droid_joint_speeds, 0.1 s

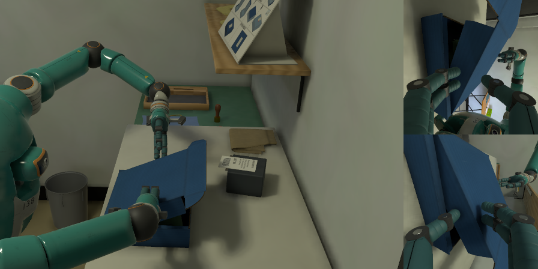R joints 78 77 -63 101 148 -51 -74, 484 -118 111, -1 88 -47, 0 47 88, 33, tips 0 -26 146, 12 25 147, -12 24 146. L joints 94 88 -86 105 -16 46 -89, 480 162 125, 8 -88 -47, -2 -47 88, 33, tips 0 25 146, 12 -24 147, -12 -24 147. Torso joints 448. Base. Camera 595 -1053 765, 1 90 -43, 100 1 4

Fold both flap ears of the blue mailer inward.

[0.00, 0.00, 0.00, 0.00, 0.00, 0.00, 0.00, 0.73, 0.000, -0.002, -0.013, 0.000, 0.000, 0.000, 0.000, 0.000, 0.000, 0.24, 0.20, 0.01, 0.18, -0.31, -0.20, 0.35, 0.74, 0.000, 0.000, 0.000, 0.000, 0.000, 0.000, 0.000, 0.000, 0.000, 0.000, 0.000, 0.000, 0.00]
